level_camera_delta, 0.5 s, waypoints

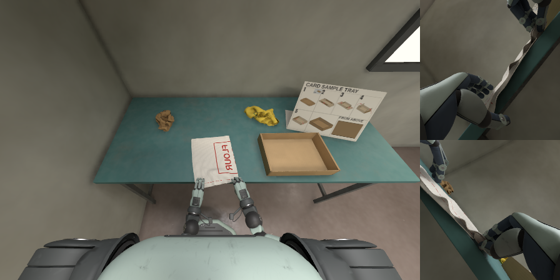R 123 730 252, -17 63 76, -22 -77 59, 0, tips 13 31 104, 18 42 105, 3 41 107, -11 38 102. L -45 758 236, 8 55 83, -14 83 -54, 56, tips 13 -5 105, 18 -74 106, 3 -74 106, -11 -74 102. Base. Head 0 55. Camera 1548, 0 82 57, 100 0 0

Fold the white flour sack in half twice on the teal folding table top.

R500502501500500500500t506541473i495472482m503483489r500500500 L501501519504500499501t500500500i500500500m500500500r500500500
